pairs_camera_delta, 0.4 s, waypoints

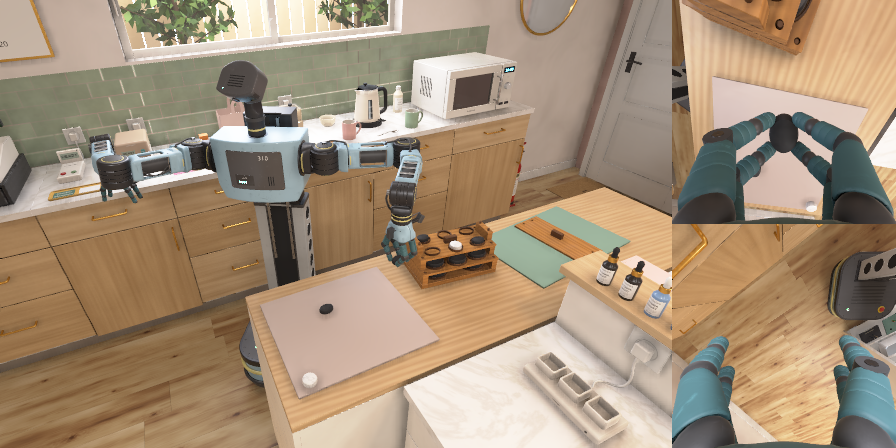R -846 -107 1586, 4 84 54, 99 6 -16, 112, tips 19 -66 131, 19 66 131, -19 66 131, -19 -66 131. L 191 103 1221, 3 85 53, 58 42 -70, 16, tips 19 16 130, 19 -16 130, -19 -16 130, -19 16 130. Base. Camera 916, -4 -84 -54

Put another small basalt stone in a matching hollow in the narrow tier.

R: position x=+0 y=+0 z=+0 | L: position x=+103 y=-58 z=+57 rotation rx=+1.0 ry=+13.5 rz=+8.2 grip=-15 thumb thumb_x=+0 thumb_y=-12 thumb_z=-5 index index_x=+0 index_y=+19 index_z=-9 middle middle_x=+0 middle_y=+19 middle_z=-9 ring ring_x=+0 ring_y=-20 ring_z=-9
